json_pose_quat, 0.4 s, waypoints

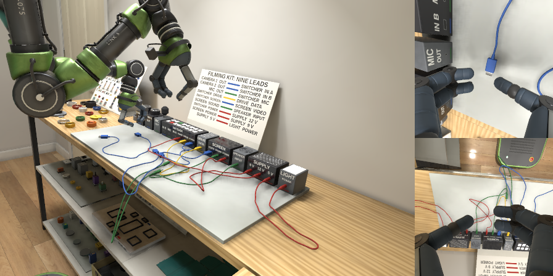R 371 -370 287, 0 0 -100, -17 98 0, 28, tips 0 -23 130, 12 22 131, -12 22 131. L 557 108 64, 32 -5 -95, -95 -5 -32, 28, tips 0 23 130, 12 -22 130, -12 -22 130. Base. Camera -102 -966 447, 68 66 -33, 71 -70 7
{"right": {"position": [0.371, -0.370, 0.287], "rotation": [0.001, 0.087, -0.996, -0.001], "gripper": 0.028, "thumb": [0.000, -0.023, 0.130], "index": [0.012, 0.022, 0.131], "middle": [-0.012, 0.022, 0.131]}, "left": {"position": [0.557, 0.108, 0.064], "rotation": [0.094, -0.713, 0.681, -0.135], "gripper": 0.028, "thumb": [0.000, 0.023, 0.130], "index": [0.012, -0.022, 0.130], "middle": [-0.012, -0.022, 0.130]}, "base": [0.000, 0.000, 0.000]}

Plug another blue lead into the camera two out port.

{"right": {"position": [0.372, -0.370, 0.287]}, "left": {"position": [0.558, 0.094, 0.009], "rotation": [0.001, -0.711, 0.703, 0.002], "index": [0.012, -0.023, 0.130], "middle": [-0.012, -0.022, 0.131]}}
